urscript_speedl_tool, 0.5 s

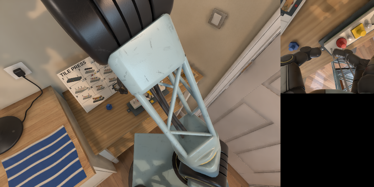R -60 724 445, 7 100 -1, 100 -7 -7, 28, tips 0 -27 158, 30 125 157, 0 25 160, -30 123 159. Base. Head 1 59. Camera 1646, 0 85 52, 100 0 0

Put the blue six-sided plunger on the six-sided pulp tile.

speedl(in_tool([-0.077, -0.236, 0.023, 0.01, 0.02, -0.25]), a=5)
rq_move(207)
set_thumb([0.000, 0.000, 0.000])
set_index([0.000, 0.000, 0.000])
set_middle([0.000, 0.000, 0.000])
set_ring([0.000, 0.000, 0.000])
set_base([0.000, 0.000, 0.000])
set_head([0.00, 0.00])
